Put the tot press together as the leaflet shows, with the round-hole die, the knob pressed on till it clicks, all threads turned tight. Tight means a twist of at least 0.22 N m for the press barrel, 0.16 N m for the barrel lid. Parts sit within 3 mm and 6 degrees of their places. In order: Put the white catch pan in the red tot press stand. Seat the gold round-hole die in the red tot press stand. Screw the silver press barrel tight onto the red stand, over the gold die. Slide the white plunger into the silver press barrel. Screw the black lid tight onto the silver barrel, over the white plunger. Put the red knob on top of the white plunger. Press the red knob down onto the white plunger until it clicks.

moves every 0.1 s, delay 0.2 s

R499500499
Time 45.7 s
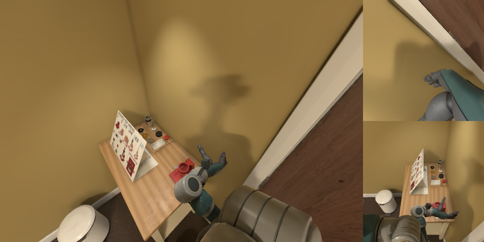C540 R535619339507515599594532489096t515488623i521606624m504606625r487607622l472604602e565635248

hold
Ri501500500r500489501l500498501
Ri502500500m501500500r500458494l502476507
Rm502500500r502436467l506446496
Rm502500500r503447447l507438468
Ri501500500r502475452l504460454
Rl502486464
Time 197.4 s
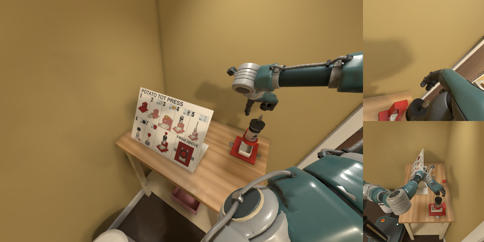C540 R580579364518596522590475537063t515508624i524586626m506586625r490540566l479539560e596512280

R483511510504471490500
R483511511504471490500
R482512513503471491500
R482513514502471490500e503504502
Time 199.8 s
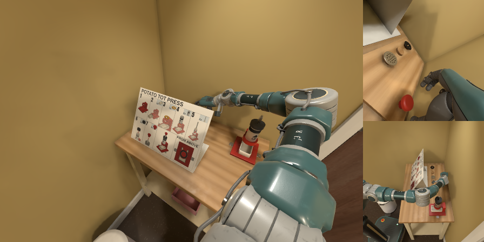C540 R535619420495591541413476543063t515508624i524586626m506586625r490540566l479539560e586552319

hold
hold
Re497495502
Re494488504
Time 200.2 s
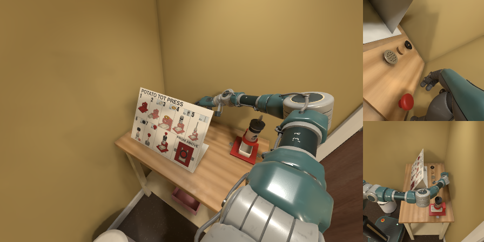C540 R535619421495591542413475543063t515508624i524586626m506586625r490540566l479539560e586552319

Re493487504
Re493489504
R501499497e492489505
Re491488505
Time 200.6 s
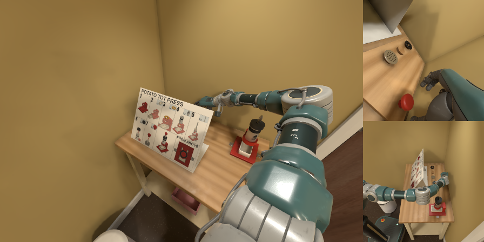C540 R535619420495591542413475543063t515508624i524586626m506586625r490540566l479539560e584548321

Re490488505
Re490490505
Re490491505
Re488490506
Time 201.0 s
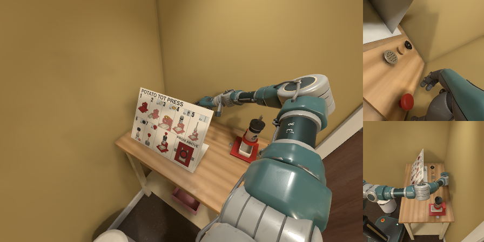C540 R535619420495591542413475543063t515508624i524586626m506586625r490540566l479539560e581542322

Re487490506
hold
Re495498503
hold
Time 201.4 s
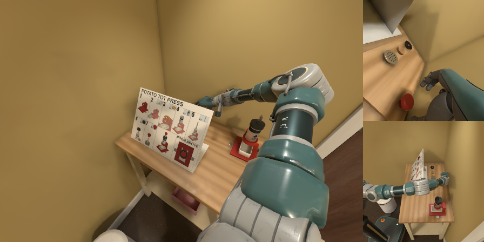C540 R535619420495591542413475542063t515508624i524586626m506586625r490540566l479539560e576537324

hold
hold
R498506503495504493500t500505500i500496500m500496500
R494515507491507485500m500495500
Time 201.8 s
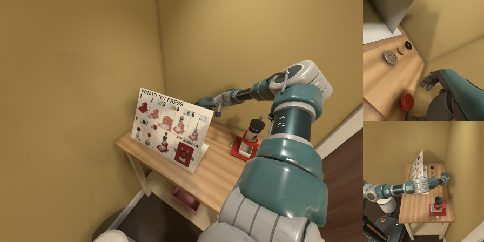C540 R535619420495591542413475542063t515508624i524586626m506586625r490540566l479539560e575536325

R489520508490506484500t500505500i500496500
R491521505493505488500t500504500i500495500m500495500
R497517502496503494500t500504500m500495500
R501512499t500504500i500495500
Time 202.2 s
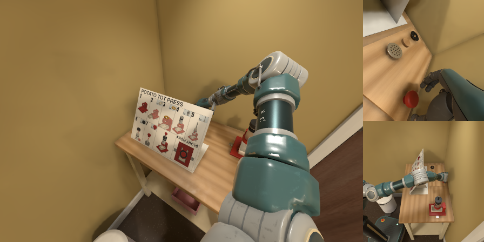C540 R533624423512594533414493550054t515512624i524582626m506581625r490540566l479539560e559532332

R501505498t500504500i500495500m500495500
Rt500504500i500494500m500496500
Rt500504500i500494500m500496500
Rt500504500i500494500m500496500
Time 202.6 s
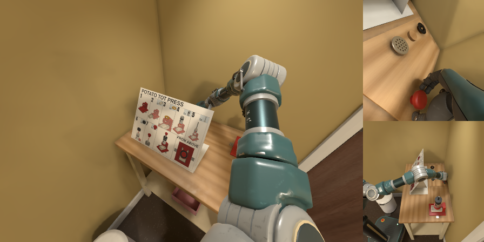C540 R533631423517594529415500552043t515517624i524576626m506575625r490540566l479539560e553534335

Rt500504500i500494500m500496500
R500499498t500499500i500499500m500496501
Rm500496501
Rm500495500
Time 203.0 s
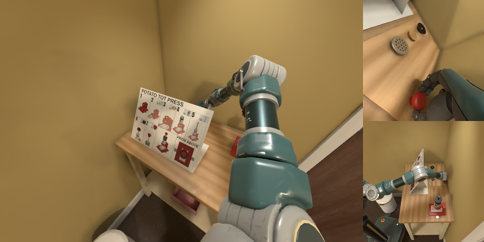C540 R533630424517594529415500552036t515520625i524571626m506571625r490540566l479539560e553534335

Rm500494500
Rm500494500
Rt500506499i500496499m500498499
Rt500513498i499494499m500497498r500500497l500500498
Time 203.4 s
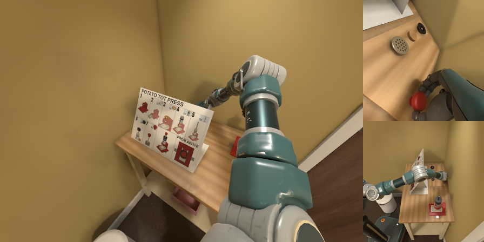C540 R532630423517594529415500552035t515518625i524571626m506566626r490540566l479539560e553534335

Rt501516497i499492498m500495497l501500497
Rt501516497m500494497r500500497
R500498498t501516497i499492498m500492497r500500497l501501497
R500498497r500500497
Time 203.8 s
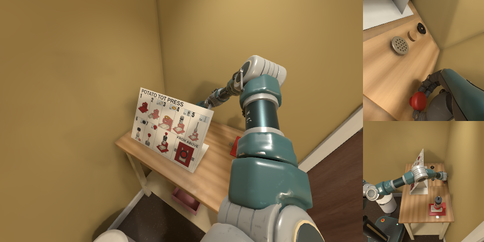C540 R533630423517594529415500552032t515520624i524569625m506566626r490540564l479539558e553534335

R500498497l500500498
Rr500500497l500500498
hold
Rt502516497m500493497r500501497l500501498
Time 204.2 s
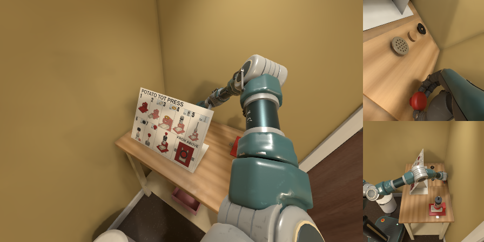C540 R533630423517594529415500552031t515521624i524569625m506565625r490540561l479540555e553534334

R501493497501500500500
R503480494502501500500
R508468488504502502500r499501498l500501498
R515464478506502504500e528473477
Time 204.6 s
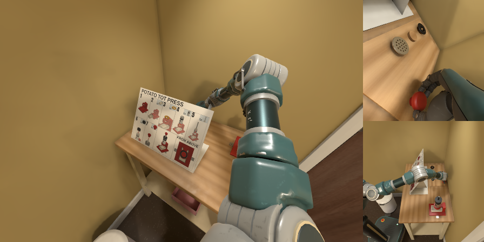C540 R533630423517594529415499552031t515521624i524569625m506565625r490541558l479541553e554533334

R522466470507503505500t501517496i499492498e537474469
R524468468507505505500t501519496i499490498m500492497r500502499e540478465
R523469469507506505500t502522494i499489497m500490496e541483462
R522471470506507505500t502523494e539488461
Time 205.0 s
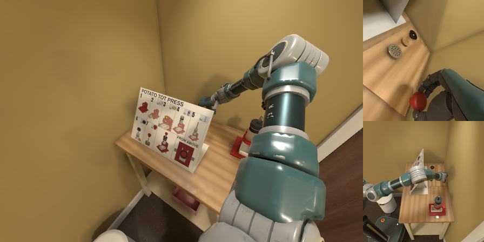C540 R539616415514592536417491555031t515521624i524569625m506565625r490542556l478542551e566521324

R521473471505508504500e538494459
R520474472505510504500i498489497e538501458
R519474473504512504500e537507456
R519474472503514504500e535512456
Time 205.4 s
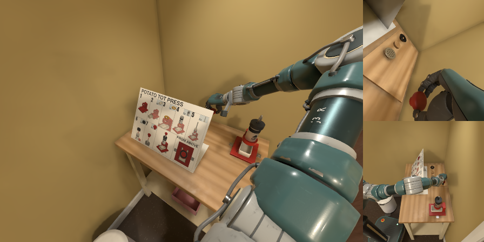C540 R550603402512589543425480563031t515521624i524569625m506565625r490543556l478542551e588517302

R520473471503516505500e532514453
R522472470503518505500
R524471468502520505500
R525469466502523505500
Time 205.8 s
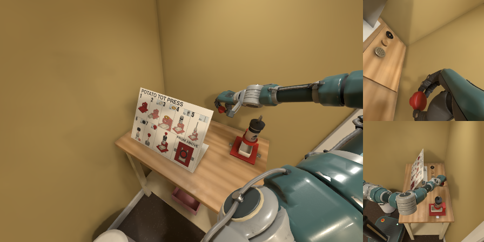C540 R559593390515588544442471576031t515521624i524569625m506565625r490543556l478542551e602523282

R525469466501526504500
R525470466500528503500
R524472468499529502500e501498473
R523473470499530502500e506511482
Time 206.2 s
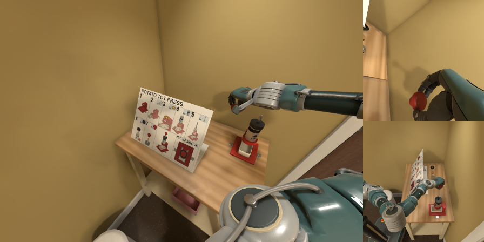C540 R569582378521589541469467589031t515521624i524569625m506565625r490543556l478542551e605524267

R522476472498530501500e509521494
R520479474497530501500e509524506
R516485478497527500500e505515512
R512491484497524500500
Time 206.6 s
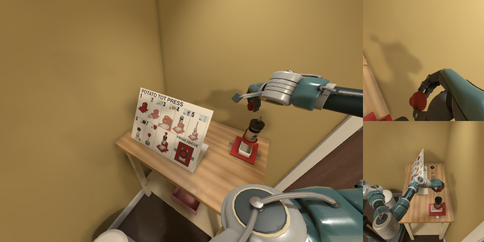C540 R580572364533590528510468594031t515521624i524569625m506565625r490543556l478542551e608527258

R506499491497520500500
R501506497498517500500
R499508501499511500500t502522494
Rt502516497i499492498m499493498
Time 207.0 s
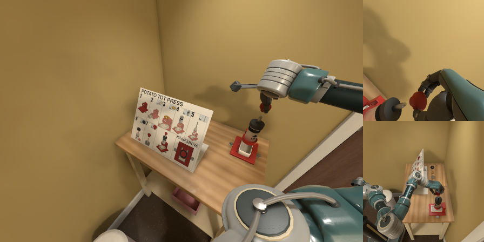C540 R586568355538592511542472586031t515521624i524569625m506565625r490543556l478542551e608530263

hold
hold
hold
hold
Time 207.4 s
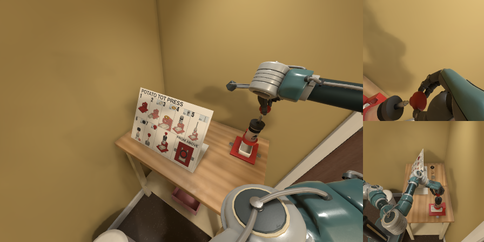C540 R586570355539592507551473582031t515521624i524569625m506565625r490543556l478542551e608529267

hold
R498500501
hold
R498500501
hold
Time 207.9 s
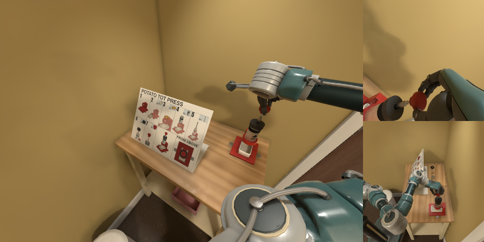C540 R586571356539592507550473582031t516521624i524569625m506565625r490543556l478542551e607529268

hold
R499503498
R500506497499499501500
R500507498
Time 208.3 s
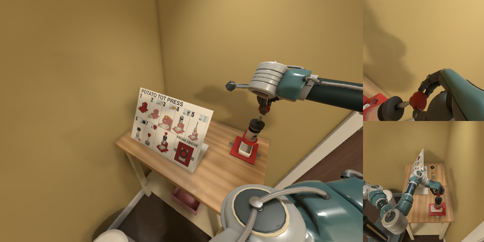C540 R586571356539592507551473582031t516521624i524569625m506565625r490543556l478542551e607529268

R499506499
R498504500
R499503500t500516496
R500502501
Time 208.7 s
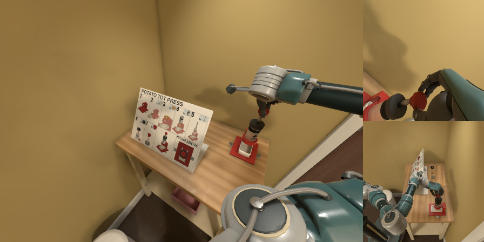C540 R586574355538592506550474583031t516521624i524569625m506565625r490543556l478542551e608529267

R500501502
R501500503499500501500
R502500504496500502500
R502500504492501504500
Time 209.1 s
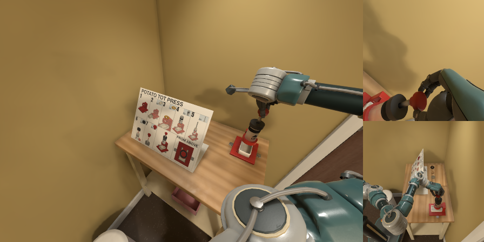C540 R586575356537593506550475583031t515521624i524569625m506565626r490543556l478542551e608529268

R502501504488501507500
R502502504486500508500
R501502504487500508500
R500502501492500505500
